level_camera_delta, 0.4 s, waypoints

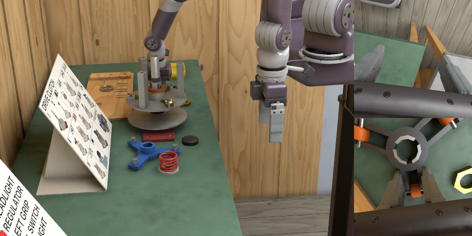R -90 832 2003, 4 99 15, 99 -2 -16, 31. L 197 605 1239, 0 100 0, 9 0 -100, 94. Base. Camera 856, -1 42 91, 100 3 0

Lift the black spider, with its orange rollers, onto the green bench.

R500511499501500501490 L501500499500500500500 B500500500
